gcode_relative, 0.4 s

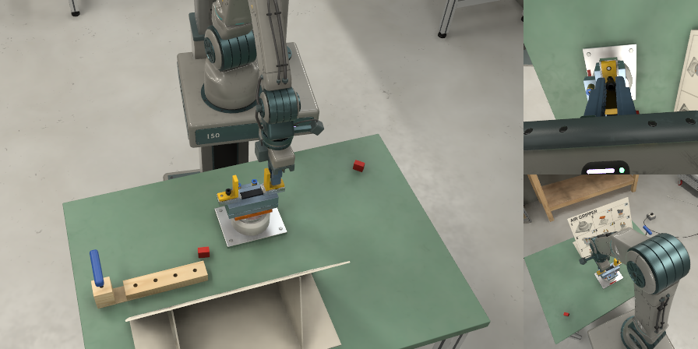R 423 42 157, 0 0 -100, 99 12 0, 12. Base. Camera 1357 -195 1292, -63 14 -76, 19 98 3

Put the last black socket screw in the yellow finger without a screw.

G91 G1 X-0.1 Y-0.2 Z-8.2 A0.0 B0.0 C0.0 S0.0
